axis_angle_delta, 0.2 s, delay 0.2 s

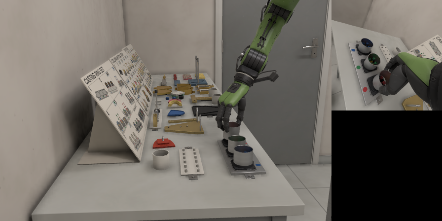R 238 -341 74, -1 -8 -100, 100 -6 -1, 46, tips 15 14 125, 23 76 125, 6 75 125, -10 42 56. Base. Camera 985 229 406, -61 -74 -28, -76 65 -4

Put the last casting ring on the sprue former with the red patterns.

position: 0.1 0.1 -1.1; rotation: -0.93 0.01 0.38 1.4; gripper: 3.2; thumb: 0.0 0.9 -0.1; index: -0.1 -0.3 -0.1; middle: 0.0 -0.5 -0.1; ring: 0.0 0.1 -0.1
base: 0.0 0.0 0.0
